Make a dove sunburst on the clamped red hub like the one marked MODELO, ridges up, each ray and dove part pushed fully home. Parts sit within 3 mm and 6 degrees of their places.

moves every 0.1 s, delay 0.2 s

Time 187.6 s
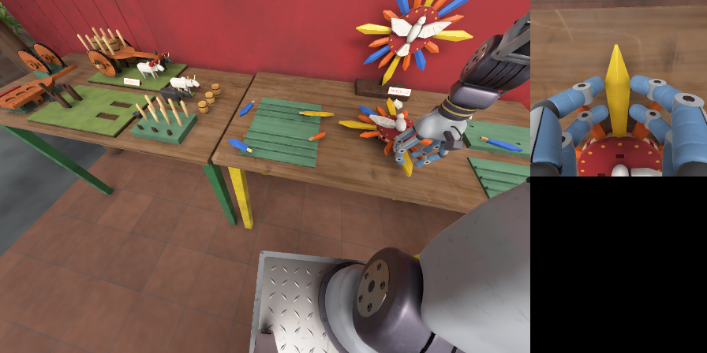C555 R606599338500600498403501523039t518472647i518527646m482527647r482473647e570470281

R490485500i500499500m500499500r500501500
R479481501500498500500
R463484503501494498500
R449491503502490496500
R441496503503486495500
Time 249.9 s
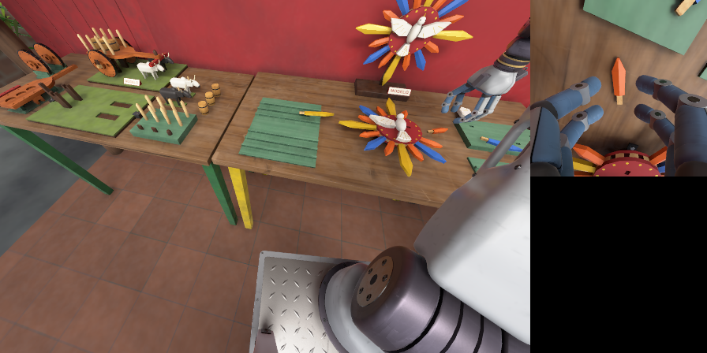C555 R665595382500600500516500401037t518474646i518527647m482526646r482473646e606507313

R498513500i500499500
R496525499499499500500t500504499i500494498m500495499r500505499
R496533500t500501500i500498500m500499500r500500501
R498531500t500502500i500497500m500498500r500502500
R499523500t500499501i500502501m500501501r500500501
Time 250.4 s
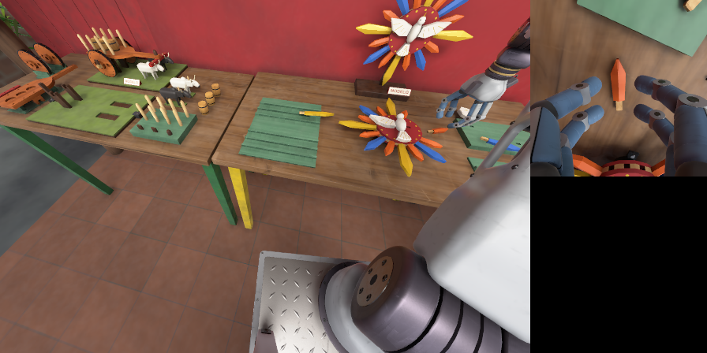C555 R664605382500600499517499402032t518476646i518524646m482524646r482475646e606509315

R500512499
R500505500t500499500
hold
hold
hold
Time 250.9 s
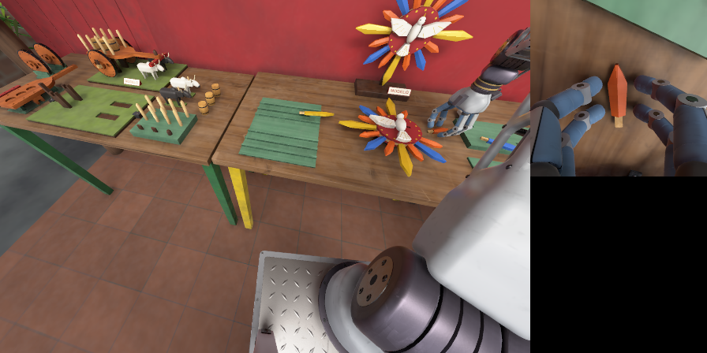C555 R664610382500600499517499402034t518475646i518525647m482525647r482475647e607512316

Rt500503500i500496500m500496500r500504500
Rt500505500i500495500m500495500r500506500
Ri500495500m500495500
Rt500505500i500495500m500495500r500506500
Rt500505500i500495500m500495500r500506500
Rt500505500i500495500m500495500r500506500
Rt500505500i500495500m500495500r500506500
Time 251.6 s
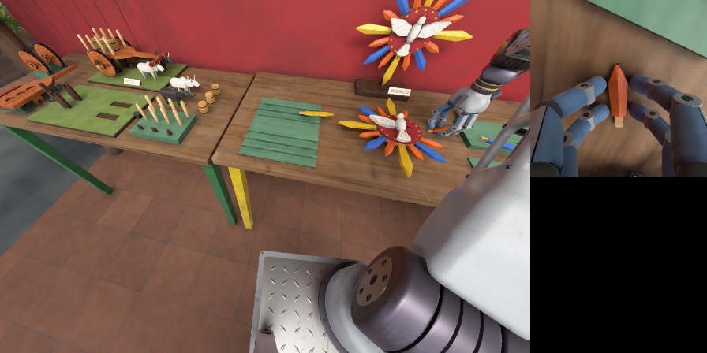C555 R664610382500600499517499402020t518482646i518518647m482518647r482483647e607512316

Rt500499500i500499500m500494500r500501500
Rt500506497i500490496m500491496r500510496
hold
R500498500t500506498i500492497
R500496500i500494498
R500487500t500502500i500495498m500494498r500508497
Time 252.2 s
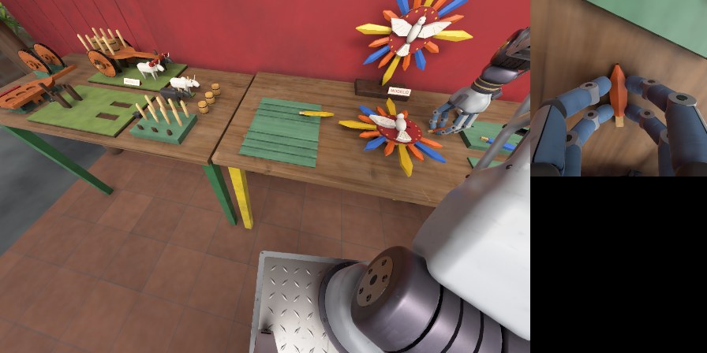C555 R664609382500600499517499402007t518488645i518512645m482512645r482489646e607511316

R499474499t500503499i500494497m500493497r500509496
R491467496500501500500t500504499i500492497m500492497r500511496
R478465491i500491497m500490497r500512495
R466476487500501500500t500505498i500490496m500489496r500513494
R461495486500502500500i500494497m500487494r500514493
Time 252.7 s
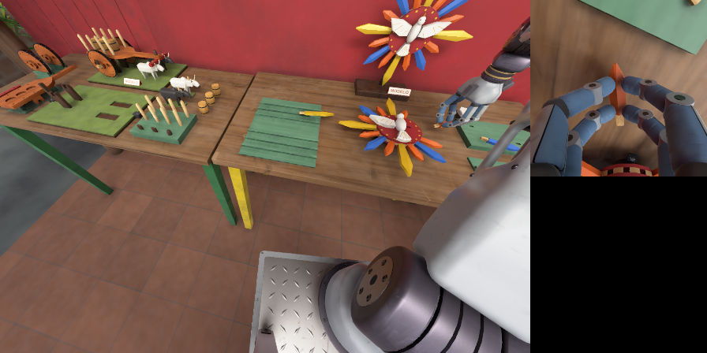C555 R662598381500600499516499401001t518491644i518508644m482511645r482489646e602503312

R468511489t500504498i500494497m500486494r500515493
R482514494t500505498i500493497m500485493r500516492
R493512498t500506497i500492496m500483492r500517491
R498507499i500491496m500482492r500519491
R499503500t500504498i500494497m500485493r500516493
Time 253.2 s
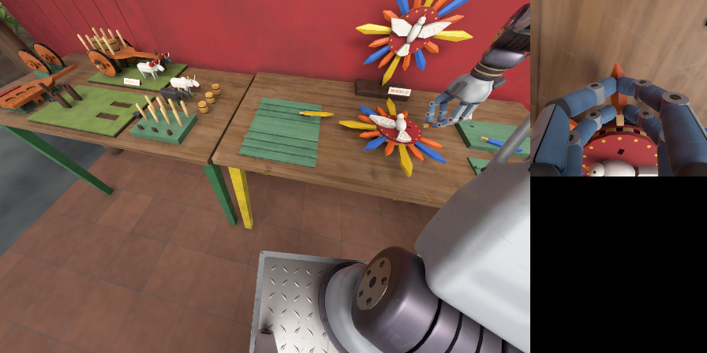C555 R647599376500600500515499401000t518492644i518504642m482512646r482489646e595494308

R500501500t500497501i500503502m500495498r500506498
Rt500494502i500508503m500499499r500502499
hold
Rt500502499i500497498m500491496r500510495
Rt500516492i500478488m500474486r500525486
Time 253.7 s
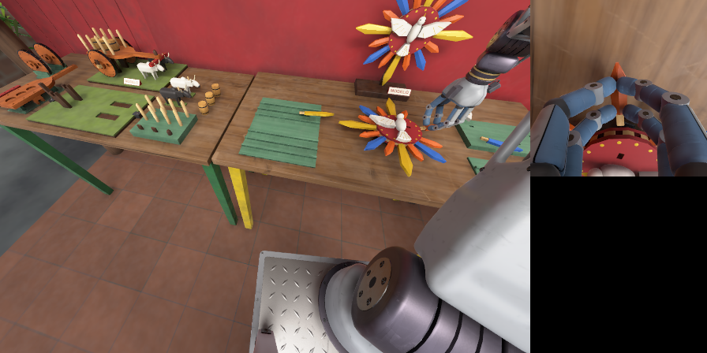C555 R646600376500600499515499401004t518489645i518508644m482512646r482490646e595495309

Rt500517492i500477487m500473486r500526485
Rt500510495i500485492m500475487r500524487
Rt500503499i500496498m500484493r500516493
Rt500496501i500505502m500494497r500506497
Rt500493502i500509503m500498499r500502499
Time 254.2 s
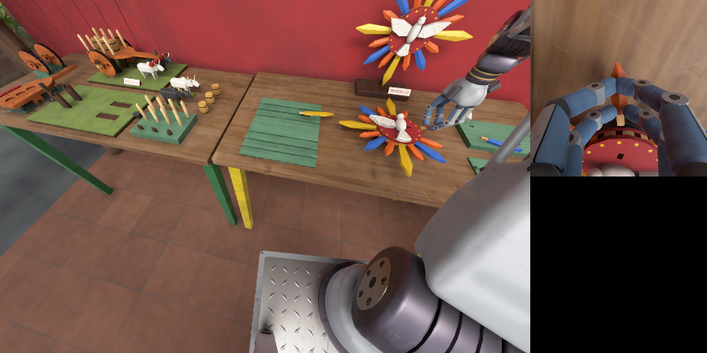C555 R646600376500600499515499401000t518493643i518503642m482512646r482490646e595495309

Ri500508503
Rt500507497i500491496m500483493r500516492
Rt500521489i500472483m500468481r500532480
Rt500522488i500470481m500465478r500535477
Rt500516491i500478485m500466478r500534478
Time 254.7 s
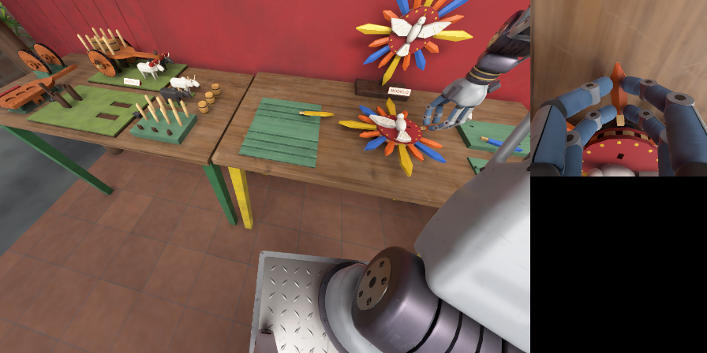C555 R646600376500600499515499401000t518491643i518506642m482512646r482490646e595495309

Rt500509495i500487492m500474485r500526485
Rt500502499i500496498m500483492r500517492
Rt500495501i500505502m500492497r500508497
Rt500491502i500511504m500498499r500502499
hold
Rt500504499i500495498m500487494r500513494
R497499500501501498500t500520491i500474485m500470483r500529482
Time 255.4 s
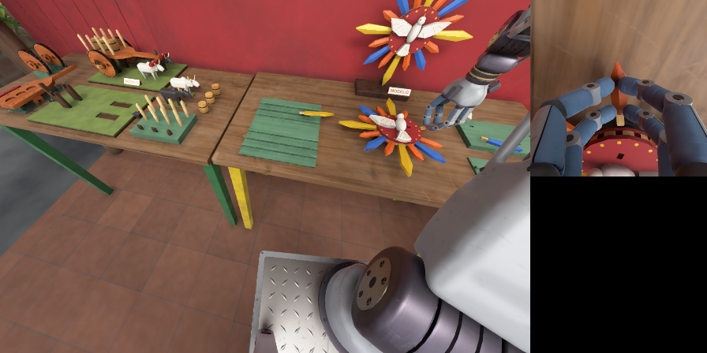C555 R646600376500600499515499401010t518485644i518512644m482512646r482490646e595495309

R491498500502502495500t500529483i500462472m500459470r500541469
R489497500502502495500t500522486i500471478
R492498500t500514491i500480487m500465478r500535477
R495500499t500508495i500488493m500473485r500527484
R495500499t500501499i500497499m500482491r500518491
